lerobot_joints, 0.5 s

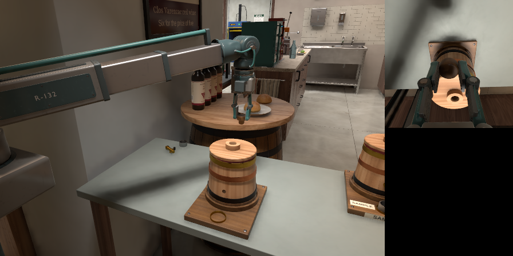R joints 39 97 154 154 0 -97 -39, 639 -482 264, 0 0 -100, 0 -100 0, 29. Torso joints 702. Base. Camera -225 -718 557, 84 42 -36, 44 -90 -2
{"j1.pos": 39.3, "j2.pos": 97.5, "j3.pos": 153.7, "j4.pos": 153.7, "j5.pos": 0.2, "j6.pos": -97.4, "j7.pos": -39.3, "grip.pos": 31, "t1.pos": 702.2, "forward.pos": 0.0, "left.pos": 0.0, "turn_left.pos": 0.0}

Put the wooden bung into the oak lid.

{"j1.pos": 46.8, "j2.pos": 98.1, "j3.pos": 112.0, "j4.pos": 112.0, "j5.pos": 0.0, "j6.pos": -98.2, "j7.pos": -46.7, "grip.pos": 0, "t1.pos": 702.2, "forward.pos": 0.0, "left.pos": -0.1, "turn_left.pos": 0.0}
